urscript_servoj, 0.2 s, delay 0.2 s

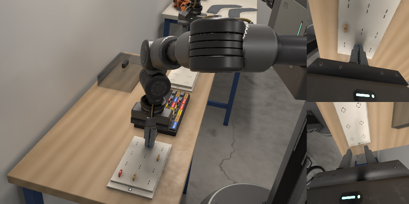R joints 123 53 -122 136 -73 10 95, 384 -338 152, 0 0 -100, 96 -27 0, 38. L joints 99 23 -121 97 -62 5 58, 532 201 30, 0 0 -100, 96 -26 0, 4. Torso joints 713. Camera 551 938 639, -2 -85 -53, -100 -1 7
servoj([2.1430, 0.9178, -2.1307, 2.3798, -1.2708, 0.1682, 1.6600]) # right
rq_move(168) # right
servoj([1.7353, 0.4028, -2.1069, 1.7001, -1.0855, 0.0905, 1.0113]) # left
rq_move(246) # left
set_torso([0.713])

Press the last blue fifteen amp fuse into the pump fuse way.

servoj([2.1428, 0.9197, -2.1313, 2.3789, -1.2709, 0.1677, 1.6573]) # right
servoj([1.7856, 0.3762, -2.0618, 1.7434, -1.1341, 0.1271, 1.0786]) # left
rq_move(255) # left
